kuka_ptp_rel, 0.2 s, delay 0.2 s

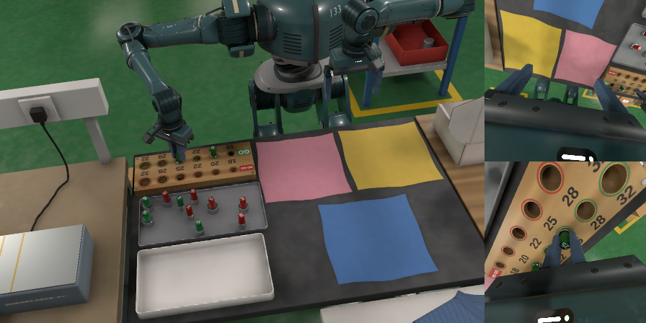R joints 108 107 -118 125 -101 85 -120, 268 -446 48, -1 0 -100, -63 -77 1, 16. L joints 119 17 -91 88 -62 98 -107, 416 23 314, 0 0 -100, 0 -100 0, 110. Torso joints 368. Base. Camera 1358 -334 1097, -70 5 -72, 15 99 -7

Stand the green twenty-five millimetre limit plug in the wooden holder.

R: GRIP(40.0)
